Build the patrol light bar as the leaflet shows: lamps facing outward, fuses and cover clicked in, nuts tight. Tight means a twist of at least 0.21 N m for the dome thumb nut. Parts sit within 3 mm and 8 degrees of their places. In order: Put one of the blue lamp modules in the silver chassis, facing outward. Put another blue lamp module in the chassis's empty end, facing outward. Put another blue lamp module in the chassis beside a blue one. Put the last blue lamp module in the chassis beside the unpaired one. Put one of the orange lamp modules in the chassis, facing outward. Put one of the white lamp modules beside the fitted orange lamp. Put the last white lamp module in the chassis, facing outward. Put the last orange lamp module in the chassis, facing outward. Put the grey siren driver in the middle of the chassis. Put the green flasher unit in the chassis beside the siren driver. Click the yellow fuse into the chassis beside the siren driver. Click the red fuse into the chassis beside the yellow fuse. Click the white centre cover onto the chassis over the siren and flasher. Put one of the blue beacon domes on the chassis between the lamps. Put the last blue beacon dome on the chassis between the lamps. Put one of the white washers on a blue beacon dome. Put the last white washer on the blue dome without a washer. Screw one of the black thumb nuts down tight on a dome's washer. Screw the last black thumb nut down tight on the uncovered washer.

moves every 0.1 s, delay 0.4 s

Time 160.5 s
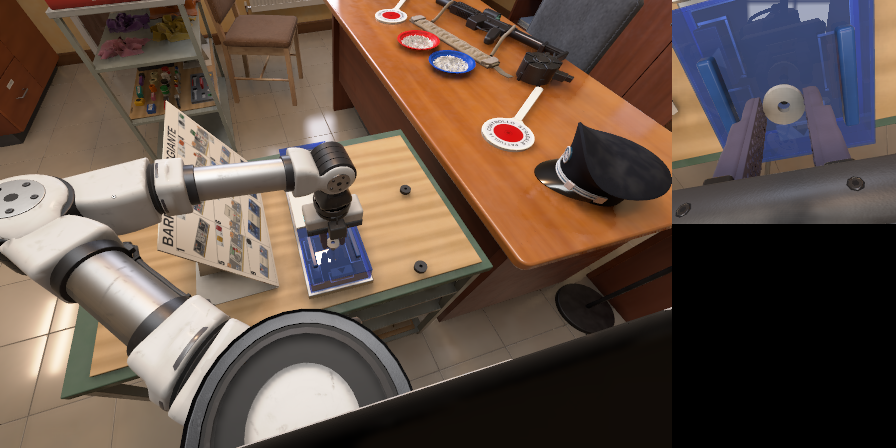C555 R502643330500600500596499527029e422568292

hold
hold
hold
R500500500500500500513
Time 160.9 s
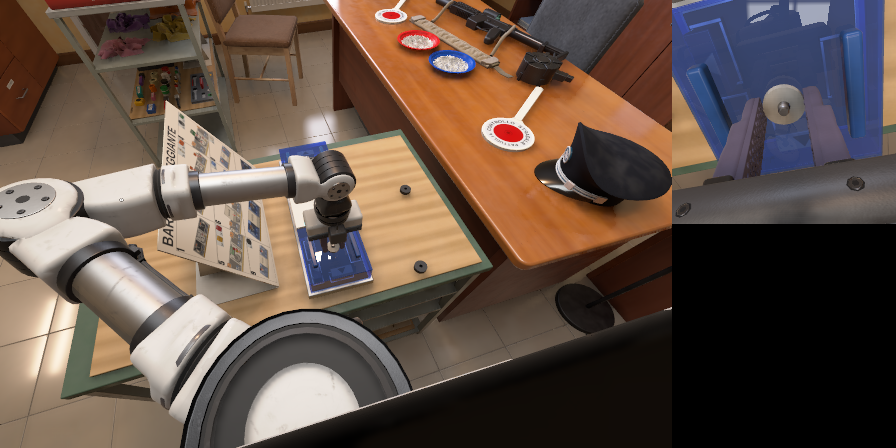C555 R502647330500600500596500527029e422570292

hold
hold
hold
hold
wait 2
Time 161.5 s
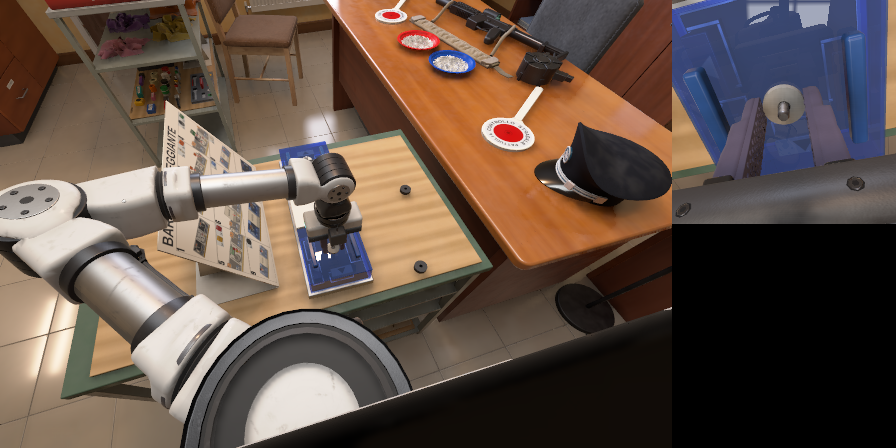C555 R502647330500600500596499527033e422570292

hold
R500492500500500500506
R501484499
R504479499
R509480499
R523487499
